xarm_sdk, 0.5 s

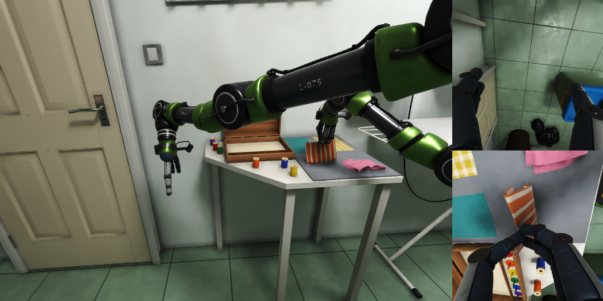R 640 89 882, 15 0 -99, -99 3 -15, 0, tips 0 -11 142, 12 -2 144, -12 -2 144. L 529 683 818, 0 0 -100, -100 0 0, 126, tips 0 75 145, 12 -74 147, -12 -74 147. Base. Camera -145 524 1200, 92 -5 -39, -7 -100 -4
right.set_servo_cartesian([640.4, 88.7, 882.1, -171.6, 0.4, -91.8])
right.set_gripper_position(0)
right.move_thumb(0.0, -11.5, 142.3)
right.move_index(11.5, -1.7, 144.0)
right.move_middle(-11.5, -2.0, 144.5)
left.set_servo_cartesian([529.5, 682.7, 818.0, 179.8, -0.2, -90.0])
left.set_gripper_position(850)
left.move_thumb(0.0, 75.2, 145.4)
left.move_index(11.5, -74.1, 146.5)
left.move_middle(-11.5, -74.1, 146.5)
base.move(0.0, 0.0, 0.0)

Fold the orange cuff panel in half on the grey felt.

right.set_servo_cartesian([607.9, 90.0, 847.8, -158.9, 0.8, -91.7])
right.move_thumb(0.0, 10.7, 129.7)
right.move_index(11.5, -18.7, 133.9)
right.move_middle(-11.5, -19.8, 133.9)
left.set_servo_cartesian([529.4, 682.6, 818.0, 179.8, -0.2, -90.0])
